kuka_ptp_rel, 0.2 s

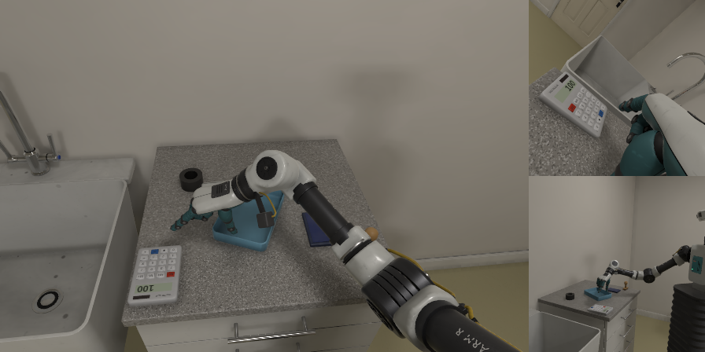R joints 38 32 63 -113 71 118, 611 -304 94, 25 9 -96, 70 67 25, 82, tips 14 -19 120, 21 112 122, 6 44 75, -10 40 67, -21 38 62. Torso joints 388. Camera 217 8 675, 45 -60 -66, -78 -62 3

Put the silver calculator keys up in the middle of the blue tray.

PTP_REL {A1 3.72, A2 -4.81, A3 -2.61, A4 -8.25, A5 2.33, A6 2.50}
GRIP(82.0)
